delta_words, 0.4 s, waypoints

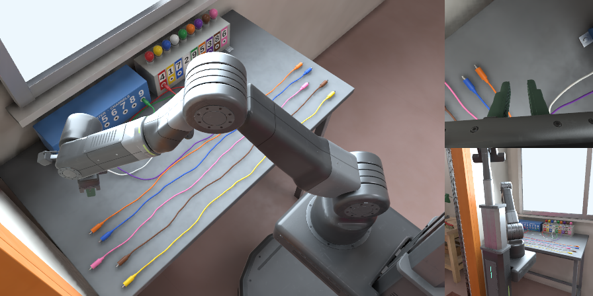R -336 961 500, -17 98 -4, -27 0 96, 24. Base. Camera 1847, 0 84 54, 100 0 0

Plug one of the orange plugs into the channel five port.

R right 12 down 21 near 71 ccw 27 B500500500
